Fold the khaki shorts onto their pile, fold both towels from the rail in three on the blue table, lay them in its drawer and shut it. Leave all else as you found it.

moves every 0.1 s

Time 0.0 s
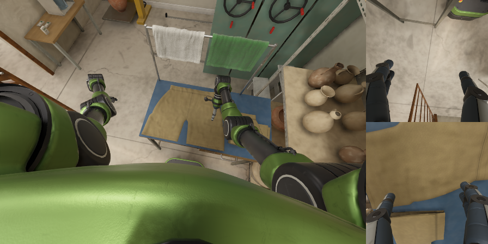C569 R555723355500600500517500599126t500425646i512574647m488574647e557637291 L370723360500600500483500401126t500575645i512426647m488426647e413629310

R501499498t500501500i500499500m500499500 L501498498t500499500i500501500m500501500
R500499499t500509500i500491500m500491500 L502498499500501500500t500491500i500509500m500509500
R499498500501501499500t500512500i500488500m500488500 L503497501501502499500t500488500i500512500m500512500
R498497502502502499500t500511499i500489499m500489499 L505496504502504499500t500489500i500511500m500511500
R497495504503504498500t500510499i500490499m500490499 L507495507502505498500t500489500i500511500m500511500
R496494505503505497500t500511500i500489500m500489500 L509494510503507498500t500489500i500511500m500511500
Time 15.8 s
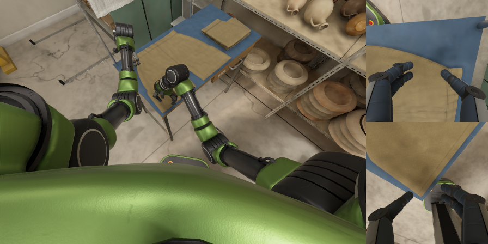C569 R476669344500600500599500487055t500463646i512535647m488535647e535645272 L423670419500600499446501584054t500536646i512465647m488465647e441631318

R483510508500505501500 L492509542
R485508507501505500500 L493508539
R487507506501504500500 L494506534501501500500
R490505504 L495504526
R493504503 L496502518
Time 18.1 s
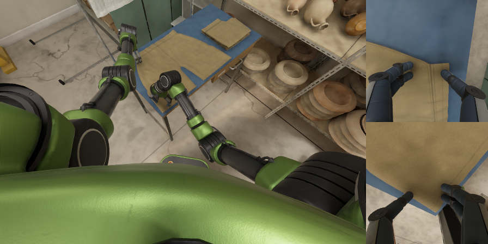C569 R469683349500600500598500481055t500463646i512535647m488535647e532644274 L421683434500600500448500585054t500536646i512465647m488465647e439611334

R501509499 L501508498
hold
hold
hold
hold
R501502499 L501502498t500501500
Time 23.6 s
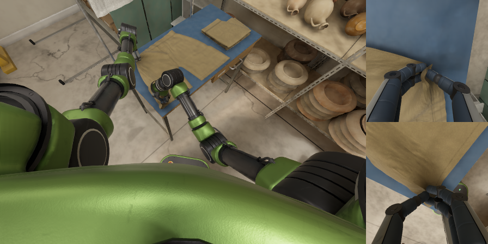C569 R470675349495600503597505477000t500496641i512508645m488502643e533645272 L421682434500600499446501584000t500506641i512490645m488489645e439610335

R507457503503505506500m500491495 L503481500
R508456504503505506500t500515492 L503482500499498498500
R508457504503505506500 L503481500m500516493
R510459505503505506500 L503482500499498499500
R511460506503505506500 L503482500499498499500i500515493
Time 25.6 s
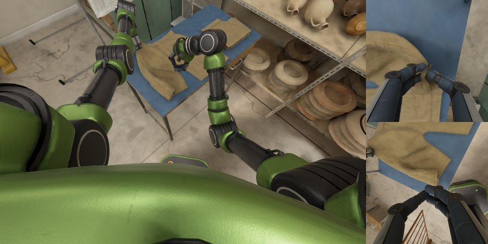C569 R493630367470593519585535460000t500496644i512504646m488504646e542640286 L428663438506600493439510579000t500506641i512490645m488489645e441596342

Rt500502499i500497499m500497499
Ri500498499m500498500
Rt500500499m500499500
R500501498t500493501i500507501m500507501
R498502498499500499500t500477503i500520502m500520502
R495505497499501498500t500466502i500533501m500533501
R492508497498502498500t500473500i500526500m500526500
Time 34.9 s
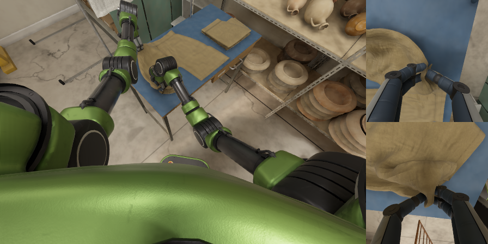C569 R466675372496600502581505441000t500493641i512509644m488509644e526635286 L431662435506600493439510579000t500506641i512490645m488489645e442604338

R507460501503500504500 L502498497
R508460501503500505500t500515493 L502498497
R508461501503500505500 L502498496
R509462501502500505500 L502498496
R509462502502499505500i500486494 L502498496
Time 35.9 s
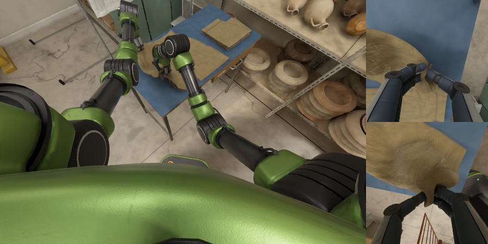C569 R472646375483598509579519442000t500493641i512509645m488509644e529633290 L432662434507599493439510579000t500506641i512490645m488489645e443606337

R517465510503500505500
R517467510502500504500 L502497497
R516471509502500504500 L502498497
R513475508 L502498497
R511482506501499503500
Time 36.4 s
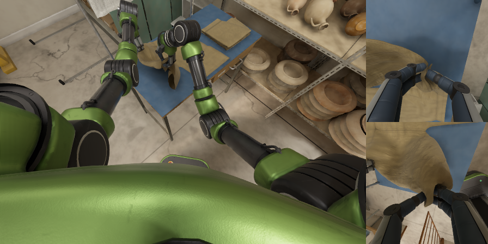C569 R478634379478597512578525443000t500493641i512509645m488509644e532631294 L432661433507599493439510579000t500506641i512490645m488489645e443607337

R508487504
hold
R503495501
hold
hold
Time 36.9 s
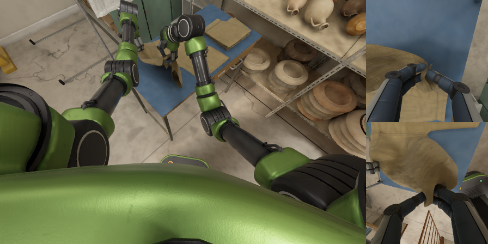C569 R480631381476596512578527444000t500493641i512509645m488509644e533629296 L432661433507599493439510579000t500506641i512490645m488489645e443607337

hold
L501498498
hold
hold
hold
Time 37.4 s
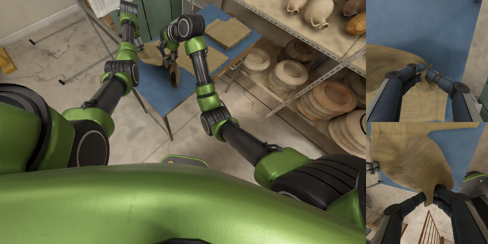C569 R480631381476596512578527444000t500493641i512509645m488509644e533629296 L432661433507599493439510579000t500506641i512490645m488489645e443607337

hold
hold
hold
hold
hold
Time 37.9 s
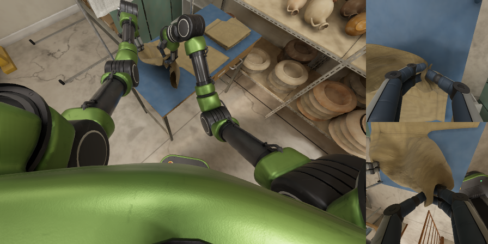C569 R480631381476596512578527444000t500493641i512509645m488509644e533629296 L432661433507599493439510579000t500506641i512490645m488489645e443607337

hold
hold
hold
hold
B504497500
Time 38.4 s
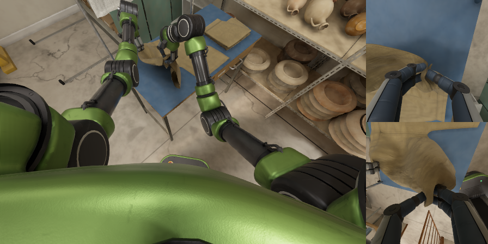C569 R480631381476596512578527444000t500493641i512509645m488509644e533629296 L432661433507599493439510579000t500506641i512490645m488489645e443607337

B512491500
B522485500
B531479500
B538473500
B544469500
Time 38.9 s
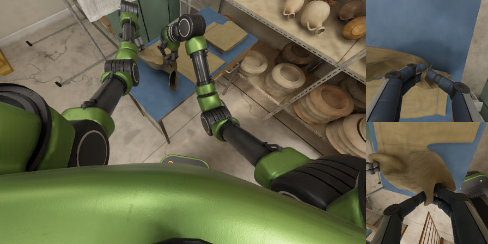C569 R480631382476596512578526444000t500493641i512509645m488509644e534629297 L433661434507599493439510579000t500506641i512490645m488489645e444607338

R501498498 B548466500
R500498497501500500500 B551464500
B553462500
B553463500
B551464500
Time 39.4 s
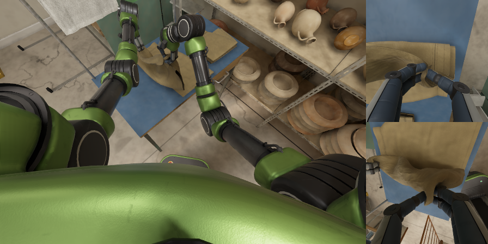C569 R480631381476596513578527444000t500493641i512509645m488509644e533629296 L432661433507599493439510579000t500506641i512490645m488489645e443607337

B547467500
B542470500
B536475500
B528480500
B520486500
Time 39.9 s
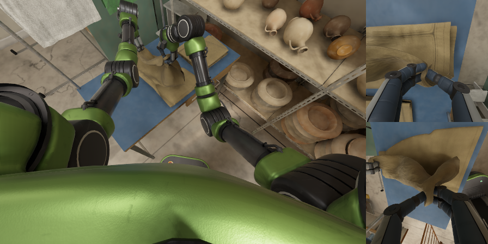C569 R479631380476596512578527444000t500493641i512509645m488509644e533629296 L432661433507599492439510579000t500506641i512490645m488489645e443608337

B511492500
hold
hold
hold
hold
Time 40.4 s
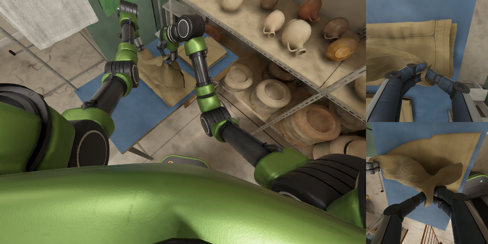C569 R480631381476596513578527444000t500493641i512509645m488509644e533630296 L432661433507599493439510579000t500506641i512490645m488489645e443608337

hold
hold
hold
hold
hold
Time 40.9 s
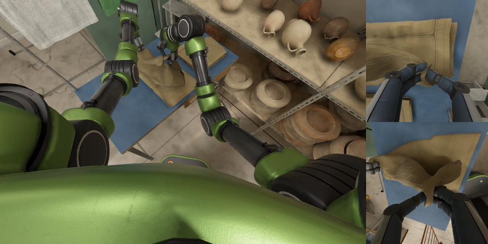C569 R480631381476596513578527444000t500493641i512509645m488509644e532629296 L432661433507599493439510579000t500506641i512490645m488489645e443607336

hold
hold
hold
hold
hold
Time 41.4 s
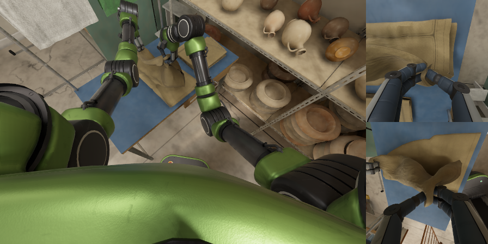C569 R480631381476596513578527444000t500493641i512509645m488509644e533629296 L432661433507599493439510579000t500506641i512490645m488489645e443607337

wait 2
R499498497 L499497496
R497497495 L497496494
R494496491501499499500 L494494491500499500500
R491494488501498499500 L491492488
R488493484502497499500 L488490485501499501500
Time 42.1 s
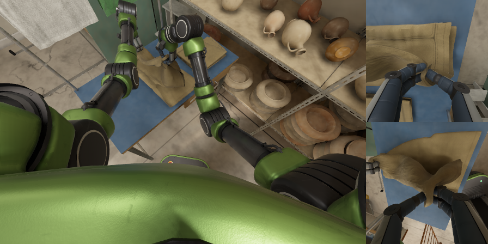C569 R478630379477596513579527445000t500493641i512509645m488509644e531630295 L430660431507599493438510578000t500506641i512490645m488489645e442610335

R486491481502497499500 L485487482501498501500
R483491479502497498500 L483487479
R482490478502497498500 L481485478500498501500
R481490478502496498500 L481485477500498501500
R482490478502496498500 L481485478500498501500
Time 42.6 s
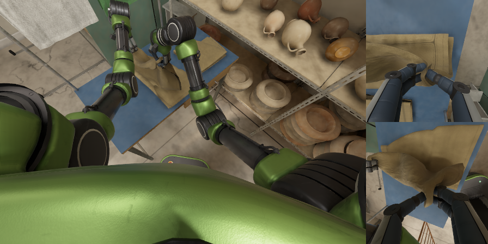C569 R471627372478597514582526449000t500493641i512509645m488509644e528630293 L424656425507600494437509577000t500506641i512490645m488489645e439617330

R482489477502496498500 L481485478501498501500
R482489477502496498500 L481485478501498501500
R481489477503496498500 L481485478501498501500
R481490477 L481485478500498501500
R481490477503496499500 L481485478500498501500
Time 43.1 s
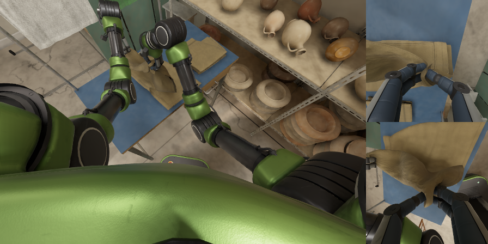C569 R464623364480597516585525454000t500493641i512509645m488509644e523631290 L416650417505600495434507575000t500506641i512490645m488489645e436623325

R481490478502496499500 L481486478500498501500
R482490478502496498500 L482486478501498501500
R482490479502497498500 L482486479501498501500
R484491480502497498500 L484487481500498501500
R486492483502497499500 L486488483500498501500
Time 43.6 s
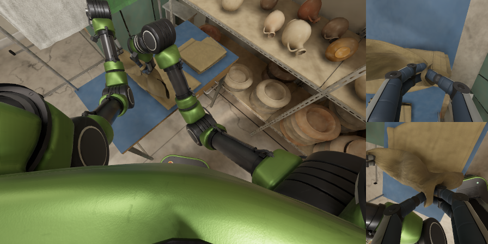C569 R456620356482597518588524458000t500493641i512509645m488509644e518630288 L409645409504600496432506573000t500506641i512490645m488489645e434626321

R490493486 L489491487
R493495490 L493493490
L497496494
hold
L500498498
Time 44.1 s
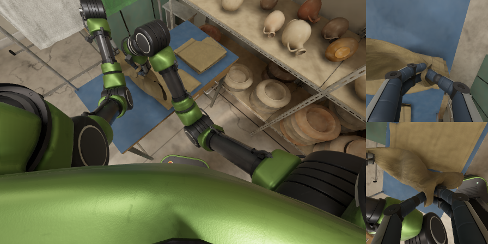C569 R453619353482597519589524460000t500493641i512509645m488509644e516630287 L405643406504600496431506573000t500506641i512491645m488489645e432627320

R501498498
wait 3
R501499499
R502500500 L501499499
R503502501 L502500500
R506505503499500500500 L503502501
R509509505498501500500 L505504503500501501500
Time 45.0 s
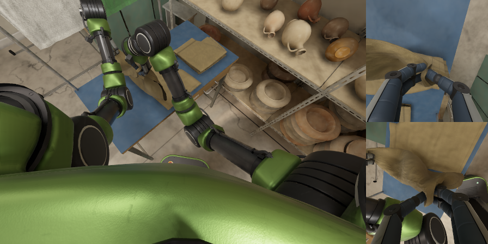C569 R453619353482597519589524460000t500493641i512509645m488509644e517630287 L405643406504600496431506573000t500506641i512491645m488489645e432627320

R513513509497502500500 L507507505
R516518512496503500500 L510509507
R520522515495503500500 L512512508500501501500
R523526517495504500500 L513513510500502501500
R525529519494504500500 L513515511500502502500
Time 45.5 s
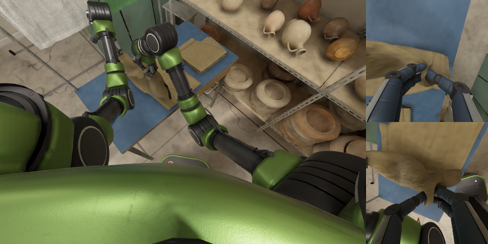C569 R460626358482597513587522456000t500493641i512509645m488509644e521632288 L409648409503600496433505574000t500506641i512490645m488489645e434627321

R526531520494504500500 L514516512501503502500
R526531521493504500500 L515516512
R527531521493504500500 L515517512501503501500
R527531521493505500500 L515517512500502501500
R527531521494505500500 L515517512500502501500
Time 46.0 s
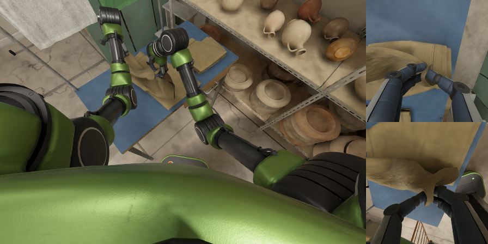C569 R470639366483598505584517449000t500493641i512509645m488509644e528633289 L414655414501600496435503576000t500506641i512490645m488489645e437626322

R527531521494505500500 L515516512500502501500
R527531522494504500500 L514516512500502502500
R527531521493504500500 L514516512500503502500
R527531522493504500500 L515516512
R527531521493504500500 L515516512501503501500
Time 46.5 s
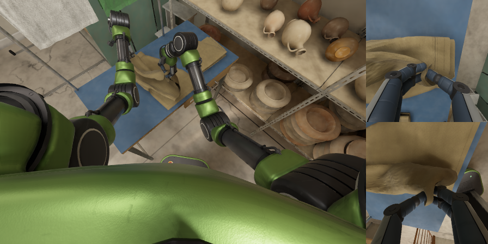C569 R480651375483598497581512443000t500493641i512508645m488509644e533633292 L419662419498600495437503578000t500506641i512490645m488489645e440625324

R527531521494504500500 L515516512501502501500
R527531521494505500500 L515517512500503502500
R527531521494505500500 L515517512
R526530521494505501500 L515516512500502501500
R525529519494504501500 L513515511500502501500
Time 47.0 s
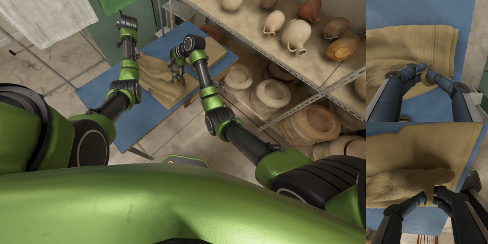C569 R490664383482598489578507437000t500493641i512508645m488509644e537630297 L425669424496600495440502580000t500506641i512490645m488489645e442622326

R522525517495504500500 L512513510501502501500
R519521514495503500500 L511510508501502501500
R516517511 L509508505
R512512508497502500500 L507506504500501501500
R509509505 L505504502
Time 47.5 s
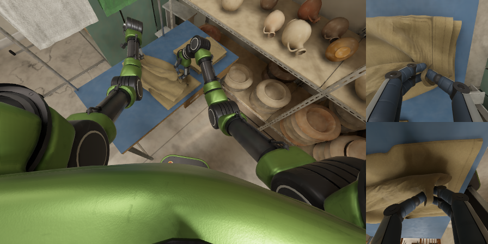C569 R497672389481597483575503434000t500493641i512508645m488509644e540626302 L428673428495600496441501581000t500506641i512490645m488490645e444619329

hold
hold
L501499499
R501499499
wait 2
R502499500 L502499499500501500500
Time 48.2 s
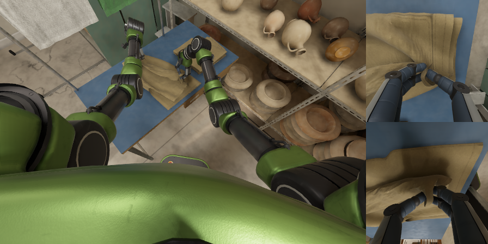C569 R498674390481597483575502433000t500493641i512508645m488509644e540625303 L429674428495600495442501581000t500506641i512490645m488490645e445618330

R504500501499501501500 L503499501
R506500503498502502500 L506500503500503500500
R509501504497503502500 L508500505499504500500
R511501505496503502500 L511500507499505500500
R512502506496504503500 L511500508499505501500
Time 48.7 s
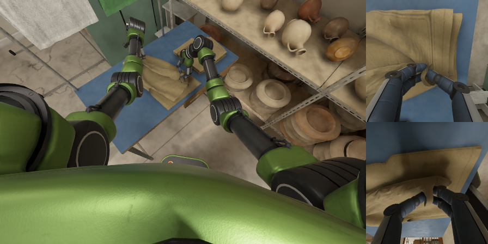C569 R500674391479596480573502432000t500493641i512508645m488509644e542623305 L431675430495600495445501583000t500506641i512490645m488490645e445616331

R512501507495504503500 L512500508499505501500
R513502507495504503500 L511501508499505501500
R513502507495504503500 L512500509499505500500
R512502506496504503500 L512501508500505500500
R512502506496504503500 L512500508500505500500
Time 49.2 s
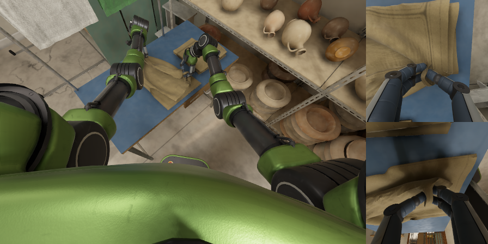C569 R504676394474593475569500428000t500493641i512508645m488509644e544619309 L435676434493600493451503587000t500506641i512490645m488490645e447609336

R512501506497504502500 L511500507500505501500
R510501505497503502500 L509499505
R507500503 L507499503500503500500
R505500501 L504499500500502500500
hold
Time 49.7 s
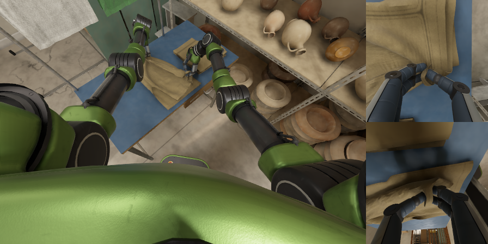C569 R507676396471592473566499425000t500493641i512508645m488509644e546615312 L438676437493599493455503589000t500506641i512490645m488490645e448601339

hold
L501497497
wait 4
R501498498
hold
R501498498
hold
hold
Rt500512494i500490495m500489495 Lt500489494i500512494m500513494
Rt500495501i500505500m500504500 Lt500506501i500496499m500497499
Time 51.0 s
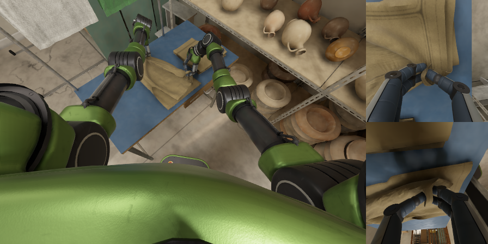C569 R508676396471592473566499425000t500493641i512508645m488509644e546615313 L439676437492599493455503589000t500506641i512490645m488490645e449601340

Rt500475504i500523502m500523502 Lt500526504i500478501m500479501
Rt500470504i500528502m500525502 Lt500530505i500472502m500475502
Rt500473502i500524501m500524501 Lt500528503i500476502m500476502
Rt500486500m500513500 Lt500514500i500488500m500487500
hold
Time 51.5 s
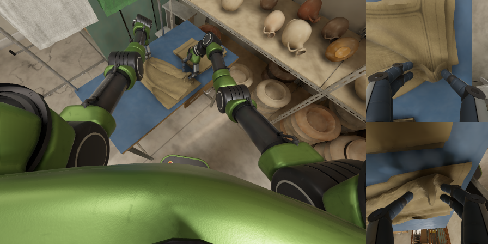C569 R508676397471592473566499425057t500462645i512536647m488536646e546615313 L439676437492599493455503589058t500539646i512463647m488464647e449601340

Rt500499500 Lt500501500i500499500
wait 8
R500498498
R501496498 L501496496
R501493498501500499500 L501493496501499499500
R502490498502500498500 L501490495
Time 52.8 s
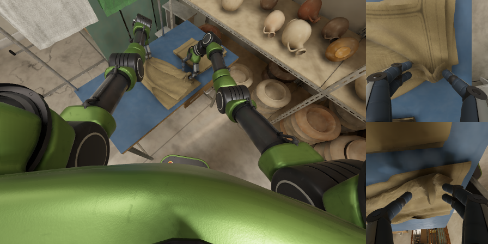C569 R508675396471592473566499425060t500461645i512538646m488538646e546615312 L439675437493600494455503589060t500540646i512462647m488462646e449602339

R503487498503500496500 L501486495502499498500
R504485498504500495500 L501484494502499498500
R504482498505500495500 L502481495503499498500
R504480498506500495500 L503480495503499497500
R504480498506500495500 L503480495503499497500
